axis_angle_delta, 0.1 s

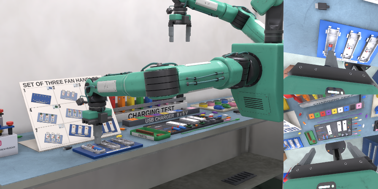R 536 36 1236, 0 0 -100, 0 -100 0, 110. L 423 626 854, 0 0 -100, 2 -100 0, 0. Base. Camera -766 1495 1255, 73 -67 -15, -68 -73 0

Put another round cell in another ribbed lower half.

right position: 0.0 0.0 0.0; rotation: 0.25 -0.97 -0.08 0.1
left position: 0.2 -2.6 0.6; rotation: 0.49 -0.35 -0.80 0.6; gripper: 2.2
